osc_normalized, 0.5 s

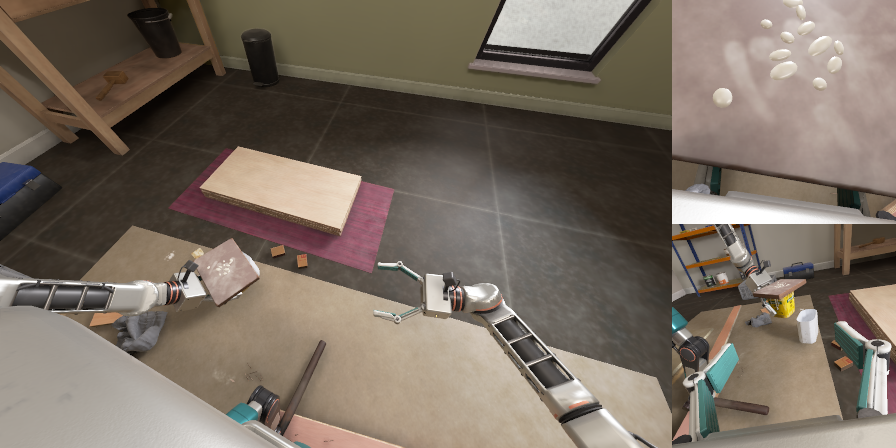R 584 -3 414, -20 96 -17, 98 21 2, 122. L 449 476 260, 54 -26 -80, -44 -90 0, 89. Head 23 56. Camera 353 28 1036, 51 22 -83, 39 -92 0

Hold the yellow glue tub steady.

[0.075, 0.103, 0.059, 0.067, 0.032, -0.153, -0.69, 0.370, -0.487, 0.294, 0.004, 0.000, -0.563, -0.06, 0.000, 0.000]
